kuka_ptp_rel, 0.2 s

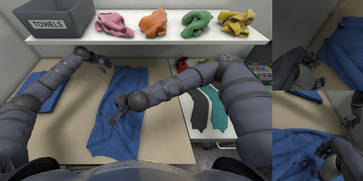R joints 83 16 -106 125 37 -69 78, 364 73 94, 0 0 -100, 73 68 0, 34, tips 15 22 124, 21 71 125, 4 72 125, -12 72 121, -28 74 109. L joints 54 37 -52 80 58 -58 3, 664 199 93, 5 -2 -100, -87 48 -5, 34, tips 15 -22 124, 21 -71 126, 5 -72 125, -13 -72 122, -28 -74 109. Torso joints 696. Base. Head 0 54. Camera 123 0 597, 58 0 -81, 0 -100 0

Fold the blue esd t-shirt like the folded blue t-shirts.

R: PTP_REL {A1 0.08, A2 0.84, A3 -0.14, A4 0.01, A5 -0.48, A6 0.19, A7 -0.22}
R: GRIP(34.5)
L: GRIP(34.5)
